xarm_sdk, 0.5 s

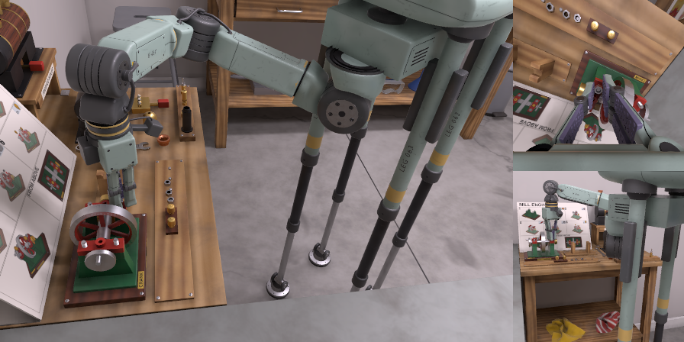R 726 -104 117, 0 0 -100, 15 99 0, 13. Base. Camera 955 425 666, -56 -51 -65, -73 68 9
arm.set_servo_cartesian([726.1, -103.5, 117.4, -179.9, 0.0, 171.2])
arm.set_gripper_position(95)
base.move(0.0, 0.0, 0.0)

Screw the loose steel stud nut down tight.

arm.set_servo_cartesian([725.9, -103.1, 117.7, -179.8, 0.0, 168.7])
arm.set_gripper_position(196)
base.move(0.0, -0.1, 0.0)
